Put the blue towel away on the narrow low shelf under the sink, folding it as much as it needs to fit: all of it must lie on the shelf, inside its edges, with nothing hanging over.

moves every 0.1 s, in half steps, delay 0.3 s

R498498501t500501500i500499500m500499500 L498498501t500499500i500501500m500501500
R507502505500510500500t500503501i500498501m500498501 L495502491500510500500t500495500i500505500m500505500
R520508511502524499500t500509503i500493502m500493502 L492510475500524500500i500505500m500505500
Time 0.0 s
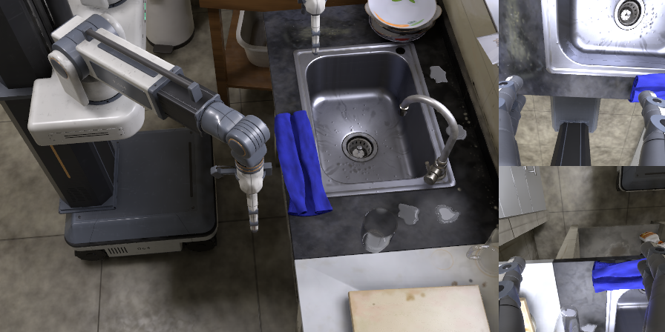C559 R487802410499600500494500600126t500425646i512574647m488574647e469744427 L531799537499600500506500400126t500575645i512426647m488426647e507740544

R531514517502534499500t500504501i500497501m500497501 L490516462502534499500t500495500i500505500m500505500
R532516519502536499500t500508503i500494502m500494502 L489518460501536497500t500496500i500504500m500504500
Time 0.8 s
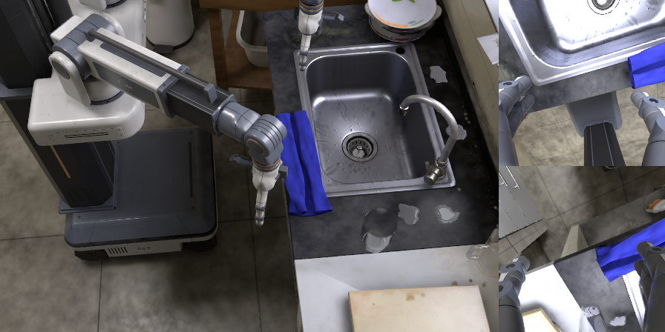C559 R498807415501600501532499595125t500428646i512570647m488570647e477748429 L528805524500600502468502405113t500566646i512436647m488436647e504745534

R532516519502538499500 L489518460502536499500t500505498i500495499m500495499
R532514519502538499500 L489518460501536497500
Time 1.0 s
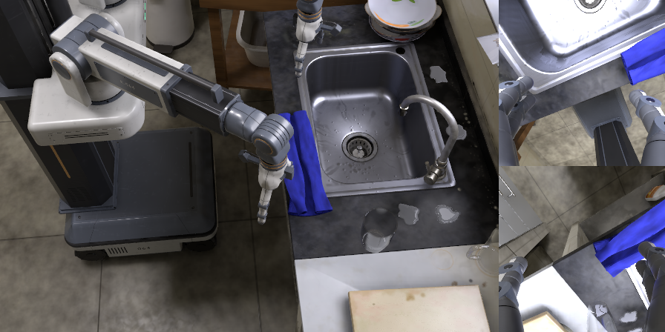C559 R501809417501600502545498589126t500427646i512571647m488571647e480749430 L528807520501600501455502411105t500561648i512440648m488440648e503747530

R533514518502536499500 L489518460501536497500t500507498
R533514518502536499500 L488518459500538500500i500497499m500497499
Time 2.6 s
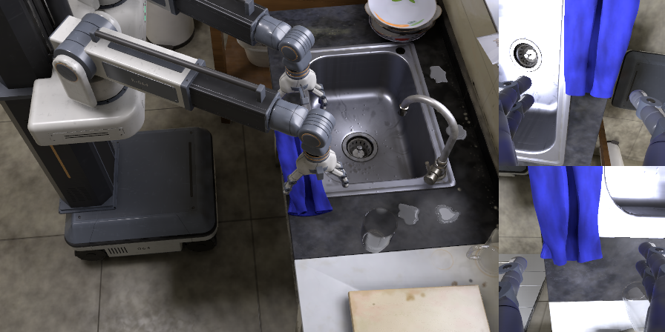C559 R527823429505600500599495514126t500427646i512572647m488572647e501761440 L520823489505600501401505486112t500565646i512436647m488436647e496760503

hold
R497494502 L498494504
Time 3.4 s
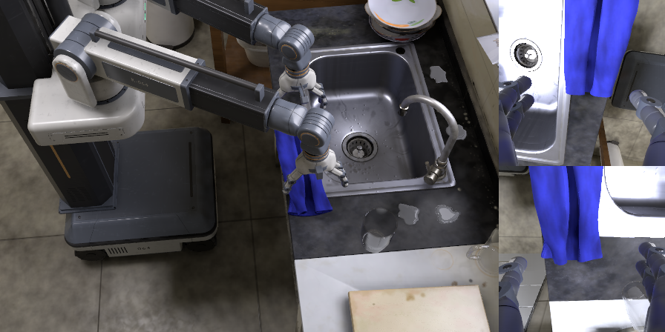C559 R526822429505600500599495515126t500427646i512572647m488572647e501760440 L520822489505600501401505486112t500565646i512436647m488436647e496760504

R478566494 L479566503
R487560498 L487560501
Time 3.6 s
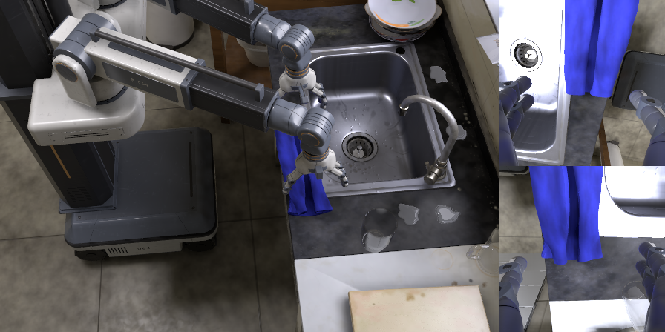C559 R526823429505600500599495515126t500427646i512572647m488572647e501760440 L520823489505600501401505486112t500565646i512436647m488436647e496760504

R495548499 L492550502
R497534499 L497536502
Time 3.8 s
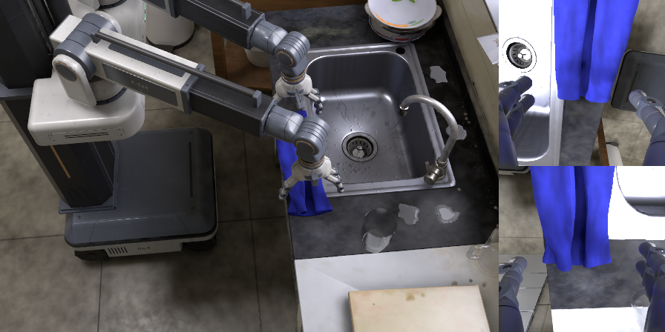C559 R524830428505600500599495515126t500427646i512572647m488572647e499765440 L517830490505600501401505486110t500564646i512437647m488437647e494765504

R498516501 L498518501
hold
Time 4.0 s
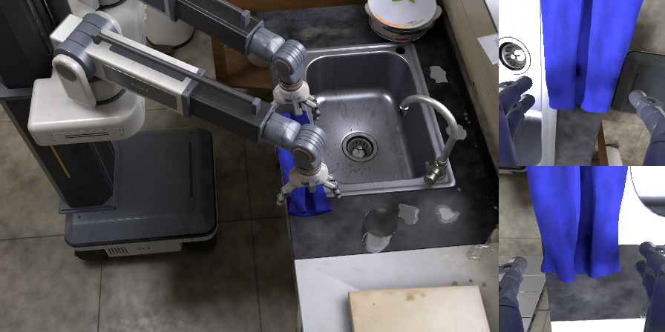C559 R523836428505600501599495515126t500427646i512572647m488572647e498771439 L516836490505600501401505486110t500564646i512437647m488437647e493770504

hold
hold
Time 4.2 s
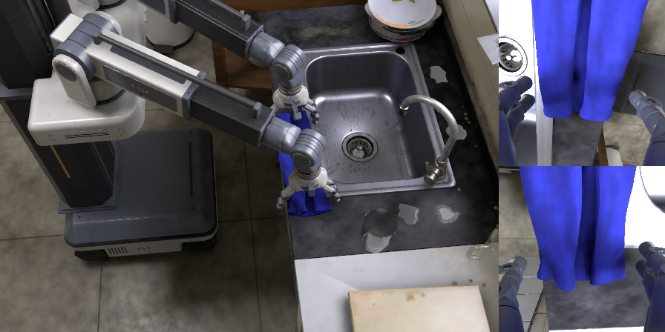C559 R523840428505600501599495515126t500427646i512572647m488572647e498774439 L516840490505600501401505486110t500564646i512437647m488437647e492774504

Rt500508500i500492500m500492500 Lt500492500i500508500m500508500
Rt500512500i500488500m500488500 Lt500489500i500512500m500512500
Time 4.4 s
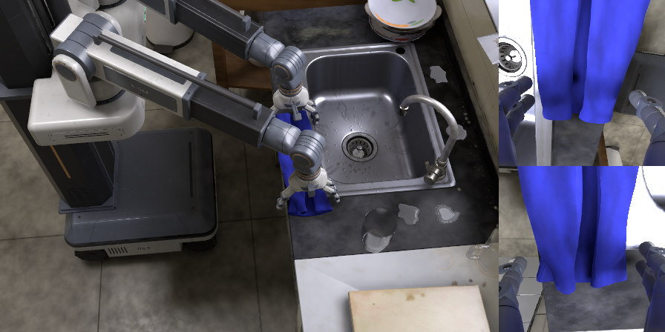C559 R523840428505600500599495515126t500427646i512572647m488572647e498775439 L516840490505600501401505486110t500564646i512437647m488437647e492775504

Rt500511500i500489500m500489500 Lt500490500i500512500m500512500
Rt500508499i500489499m500489499 Lt500493500i500512500m500512500
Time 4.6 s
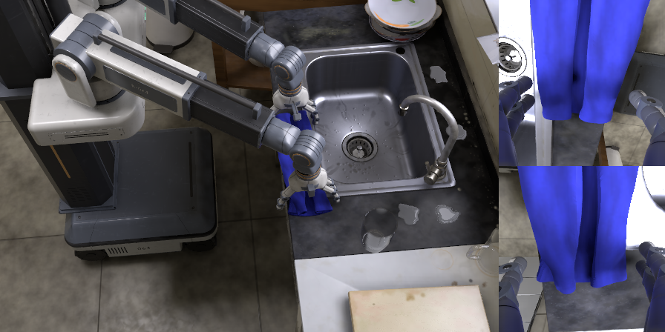C559 R523840428505600500599495515126t500427646i512571647m488571647e498775439 L516840490505600501401505486110t500564646i512437647m488437647e492775504

Rt500506500i500489500m500489500 Lt500495500i500512500m500512500
Rt500506500i500489500m500489500 Lt500496500i500512500m500512500
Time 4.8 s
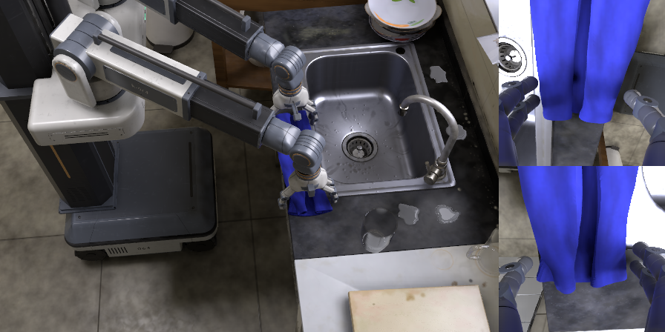C559 R523840428505600500599495515110t500436646i512562647m488562647e498775439 L516840490505600501401505486094t500556646i512445647m488445647e492775504

Rt500506500i500488500m500488500 Lt500494500i500512500m500512500
Rt500507500i500488500m500488500 Lt500492500i500512500m500512500
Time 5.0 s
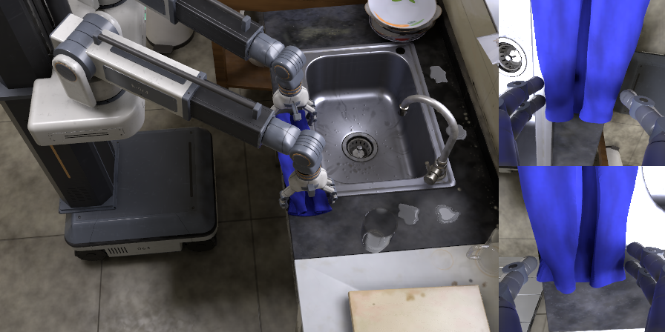C559 R523840428505600500599495515099t500440646i512557647m488557647e498775439 L516840490505600501401505486084t500552646i512451647m488451647e492775504

Rt500508500i500488500m500488500 Lt500491500i500512500m500512500
Rt500509500i500488500m500488500 Lt500491500i500512500m500512500
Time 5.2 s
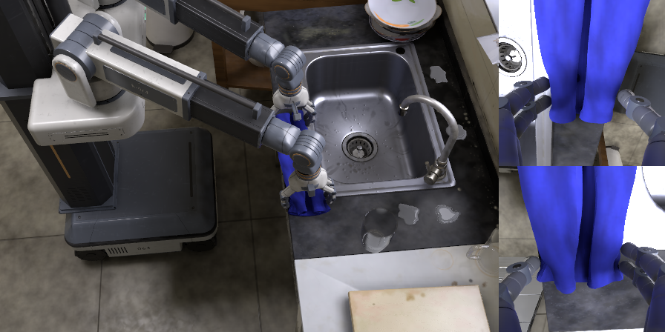C559 R523840428505600500599495515090t500443646i512550647m488550647e498775439 L516840490505600501401505486075t500550646i512459647m488459647e492775504

Rt500509500i500488500m500488500 Lt500489500i500512500m500512500
Rt500509500i500488500m500488500 Lt500488500i500512500m500512500
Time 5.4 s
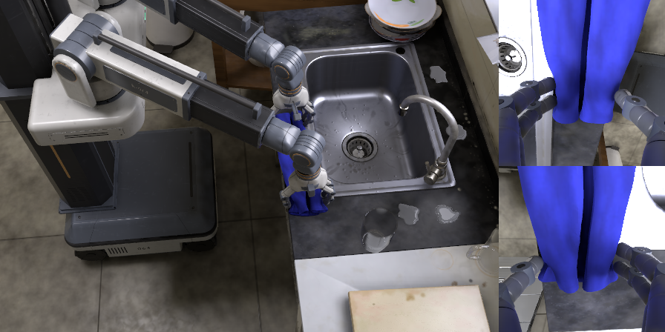C559 R523840428505600500599495515078t500447646i512543647m488543647e498775439 L516840490505600501401505486063t500545646i512465647m488465647e492775504

R498498501t500509500i500488500m500488500 Lt500488500i500511500m500511500
Rt500511500i500488500m500488500 Lt500488500i500506500m500506500
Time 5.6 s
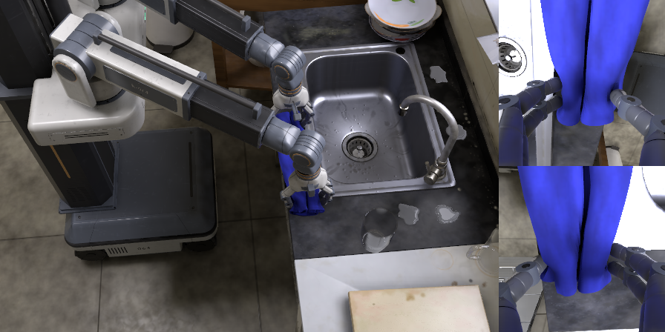C559 R523840428505600500599495515067t500453646i512536647m488536647e498775439 L516840490505600501401505486051t500540646i512472647m488472647e492775504

Rt500512500i500488500m500488500 Lt500487500i500505500m500505500
Rt500512500i500489500m500494500 Li500502500m500501500
